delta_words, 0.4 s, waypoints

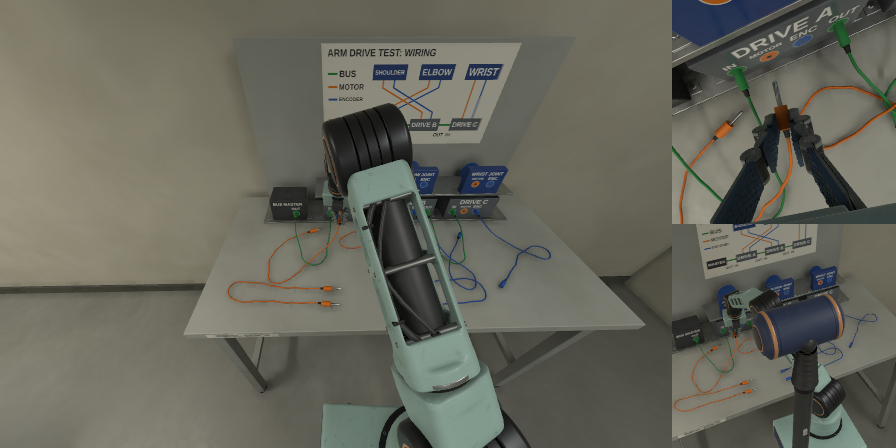R 14 575 656, 3 96 29, 99 0 -12, 14. Base. Camera 663, 0 67 74, 100 0 0

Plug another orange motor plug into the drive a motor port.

R right 11 down 28 away 22 tipaway 2 ccw 8 tipright 1 close 14 B500500500
